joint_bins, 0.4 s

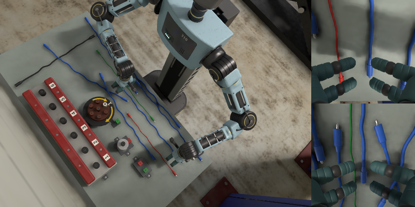R joints 56 30 -86 110 58 -88 79, 360 -53 44, 0 0 -100, 100 1 0, 20, tips 19 -18 109, 19 18 109, -19 18 109, -19 -18 109. L joints -12 61 2 108 59 -89 14, 373 424 49, 0 0 -100, -100 2 0, 20, tips 19 18 109, 19 -18 109, -19 -18 109, -19 18 109. Torso joints 758. Base. Camera 710 322 1263, -33 -14 -93, -76 62 17

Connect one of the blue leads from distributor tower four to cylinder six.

125 127 125 122 124 133 126 45 128 128 128 128 127 128 128 127 128 128 129 128 119 125 128 129 123 134 130 45 128 128 128 128 128 128 128 128 128 128 128 128 128 128 128 128
